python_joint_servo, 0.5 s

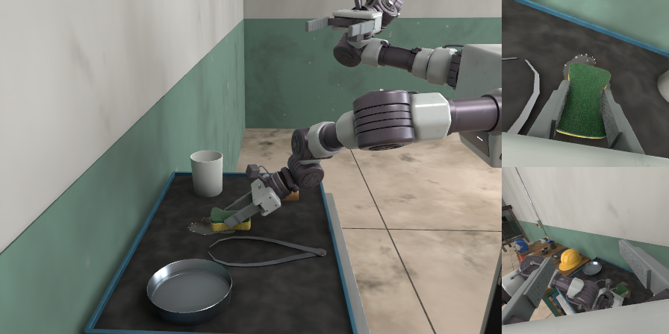R joints 93 38 -39 135 -66 -24 -49, 488 1 454, 63 77 -7, 77 -63 4, 104. L joints 92 17 -119 86 -42 -50 -23, 726 114 19, 83 8 -56, 10 -100 0, 47. Torso joints 783. Camera 613 1031 541, 5 -92 -39, -100 -5 -1
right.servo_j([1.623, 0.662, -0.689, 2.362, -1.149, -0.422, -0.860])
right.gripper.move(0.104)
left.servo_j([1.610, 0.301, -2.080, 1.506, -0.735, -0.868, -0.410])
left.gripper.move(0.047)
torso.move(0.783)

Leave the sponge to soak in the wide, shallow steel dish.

right.servo_j([1.620, 0.660, -0.689, 2.355, -1.147, -0.422, -0.869])
left.servo_j([1.586, 0.254, -2.121, 1.217, -0.573, -0.666, -0.589])
left.gripper.move(0.046)
